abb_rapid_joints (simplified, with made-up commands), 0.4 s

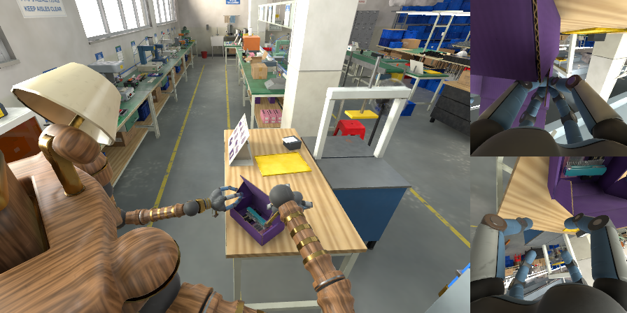R joints 64 85 -81 129 62 -72 25, 701 -221 287, 62 20 -76, 54 59 60, 92, tips 0 -56 179, 55 0 179, 0 55 179, -56 0 179. L joints 86 33 -117 124 -28 -33 11, 711 114 134, 95 -29 -5, 17 69 -71, 2, tips 0 10 178, 11 -2 179, 1 -12 179, -11 0 178. Torso joints 283. Base. Camera 37 -582 1019, 57 62 -54, 73 -68 0
T_ROB_R: MoveAbsJ [64.4,84.9,-80.7,129.1,61.9,-72.3,25.1], v10, fine, tool0;
T_ROB_R: g_MoveTo 91.7;
T_ROB_R: Set_thumb [0.0,-55.9,178.6];
T_ROB_R: Set_index [55.5,-0.1,178.9];
T_ROB_R: Set_middle [0.0,55.4,178.5];
T_ROB_R: Set_ring [-55.7,-0.1,178.9];
T_ROB_L: MoveAbsJ [85.7,33.4,-117.1,124.2,-28.2,-32.7,10.8], v10, fine, tool0;
T_ROB_L: g_MoveTo 2.5;
T_ROB_L: Set_thumb [0.0,9.8,177.8];
T_ROB_L: Set_index [11.1,-1.5,179.0];
T_ROB_L: Set_middle [0.8,-12.3,179.0];
T_ROB_L: Set_ring [-10.7,-0.3,177.9];
Set_torso [283.1];
Set_base [0.0,0.0,0.0];

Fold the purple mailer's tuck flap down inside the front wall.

T_ROB_R: MoveAbsJ [51.6,94.4,-76.3,110.7,84.0,-83.7,18.3], v200, fine, tool0;
T_ROB_R: g_MoveTo 91.4;
T_ROB_R: Set_index [55.6,-0.1,178.8];
T_ROB_R: Set_ring [-55.8,-0.1,178.8];
T_ROB_L: MoveAbsJ [85.6,33.5,-117.0,124.1,-28.0,-32.5,10.8], v10, fine, tool0;
T_ROB_L: g_MoveTo 0.0;
T_ROB_L: Set_thumb [3.0,-9.2,164.8];
T_ROB_L: Set_index [-24.8,4.9,151.1];
T_ROB_L: Set_middle [-4.2,24.7,150.0];
T_ROB_L: Set_ring [21.3,-6.7,151.9];
